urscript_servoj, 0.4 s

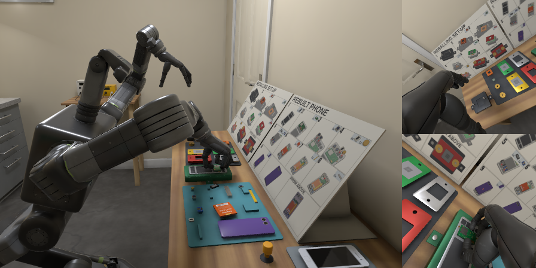R joints 143 24 -107 111 -99 75 -90, 543 -41 21, -5 -1 -100, 100 -3 -5, 10, tips 17 29 107, 18 64 108, 6 45 65, -10 41 58, -22 42 52. L joints 160 62 -77 107 103 -111 48, 419 291 271, 0 0 -100, -100 0 0, 96, tips 15 12 123, 21 -106 124, 4 -106 125, -13 -107 122, -28 -104 102. Torso joints 75. Base. Camera 387 -841 419, 12 94 -31, 99 -13 0
servoj([2.4880, 0.4256, -1.8729, 1.9433, -1.7324, 1.3127, -1.5705]) # right
rq_move(228) # right
set_thumb([0.017, 0.029, 0.107]) # right
set_index([0.018, 0.064, 0.108]) # right
set_middle([0.006, 0.045, 0.065]) # right
set_ring([-0.010, 0.041, 0.058]) # right
set_little([-0.022, 0.042, 0.052]) # right
servoj([2.7919, 1.0763, -1.3352, 1.8662, 1.8030, -1.9399, 0.8448]) # left
rq_move(0) # left
set_thumb([0.015, 0.012, 0.123]) # left
set_index([0.021, -0.106, 0.124]) # left
set_middle([0.004, -0.106, 0.125]) # left
set_ring([-0.013, -0.107, 0.122]) # left
set_little([-0.028, -0.104, 0.102]) # left
set_torso([0.075])
set_base([0.000, 0.000, 0.0000])

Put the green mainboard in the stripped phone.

servoj([2.4878, 0.4371, -1.8752, 1.9695, -1.7629, 1.3018, -1.5400]) # right
rq_move(255) # right
set_thumb([0.017, 0.033, 0.105]) # right
set_index([0.018, 0.059, 0.106]) # right
set_little([-0.021, 0.041, 0.052]) # right
set_base([0.000, 0.000, 0.0001])
